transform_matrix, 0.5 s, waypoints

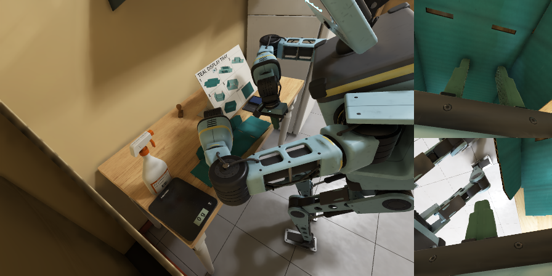R 287 -15 72, -28 -6 -96, 92 -32 -25, 0. L 489 134 16, -6 -20 -98, 95 -31 0, 40. Base. Camera 247 677 658, 37 -62 -69, -90 -41 -12
right matrix: 0.293 0.915 -0.277 0.287 0.946 -0.320 -0.057 -0.015 -0.141 -0.245 -0.959 0.072; gripper: 0.000
left matrix: 0.302 0.951 -0.062 0.489 0.931 -0.308 -0.197 0.134 -0.207 0.002 -0.978 0.016; gripper: 0.040
base: 0.000 0.000 0.000

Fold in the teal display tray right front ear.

right matrix: 0.299 0.936 -0.185 0.322 0.950 -0.311 -0.036 -0.027 -0.091 -0.165 -0.982 0.025; gripper: 0.001
left matrix: 0.303 0.951 -0.065 0.489 0.930 -0.310 -0.199 0.134 -0.210 0.000 -0.978 0.002
